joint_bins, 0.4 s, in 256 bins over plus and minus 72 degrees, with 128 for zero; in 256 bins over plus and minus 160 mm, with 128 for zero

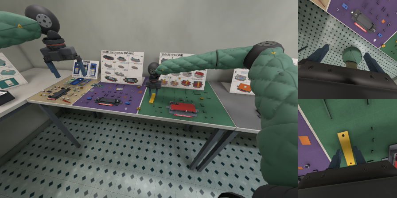R joints 106 40 -113 105 -82 74 -94, 769 -158 30, 1 1 -100, -41 -91 -1, 38. L joints 111 57 -89 114 -73 102 -122, 670 286 278, 0 0 -100, 0 -100 0, 110. Torso joints 536. Base. Camera 148 -14 486, 78 -14 -62, -17 -98 0

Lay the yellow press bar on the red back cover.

127 128 127 129 127 127 129 88 128 128 128 128 128 128 128 255 129 128 128 128
